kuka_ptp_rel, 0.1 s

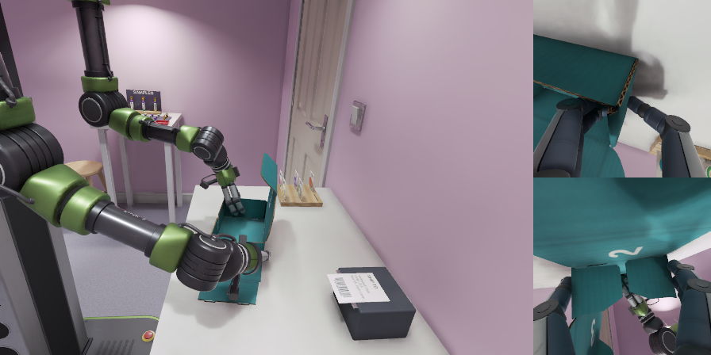R joints 13 -1 72 -111 55 -23, 475 -112 849, -4 84 -54, -100 1 8, 126, tips 0 -75 144, 12 69 147, -12 76 144. L joints -22 -7 93 -31 -74 -59, 484 99 849, 39 -30 -87, 14 95 -26, 10, tips 0 14 142, 12 -13 144, -12 -13 144. Torso joints 757. Base. Camera 455 -700 1304, 12 91 -39, 99 -10 7

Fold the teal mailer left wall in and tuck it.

R: GRIP(116.0)
R: SET_thumb({thumb_x 0.0, thumb_y 1.4, thumb_z 0.1})
R: SET_middle({middle_x 0.0, middle_y -1.0, middle_z 0.0})
L: PTP_REL {A1 0.02, A2 0.07, A3 -0.44, A4 -0.05, A5 0.33, A6 0.18}
L: GRIP(0.2)
L: SET_index({index_x 0.0, index_y 1.6, index_z -0.2})
